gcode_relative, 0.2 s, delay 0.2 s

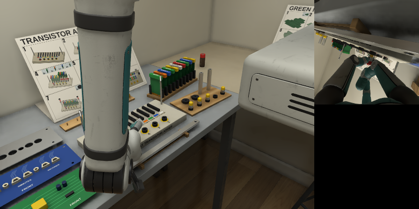R 460 224 56, 69 -58 -44, 73 51 46, 25, tips 0 -4 144, -20 7 93, 12 18 149, -20 28 147, -33 -10 147. Base. Camera 29 490 441, 64 -58 -50, -69 -72 -4

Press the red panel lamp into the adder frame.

G91 G1 X0.0 Y0.0 Z0.0 A0.0 B0.0 C0.0 S9.8
